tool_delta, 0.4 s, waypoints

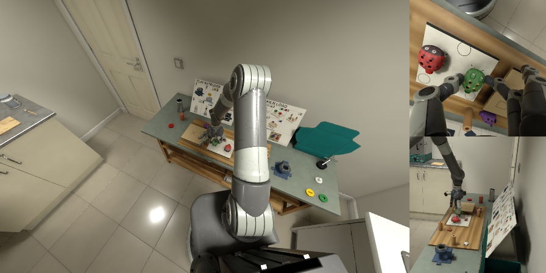R 69 833 587, -1 100 0, -100 -1 4, 42, tips 0 -42 176, 30 100 174, 0 24 177, -30 108 170. Base. Camera 907, 0 80 61, 100 0 0

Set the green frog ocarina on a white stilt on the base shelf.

R500499515500500500486t500505499i500500500m500494498r500500499 B500500500
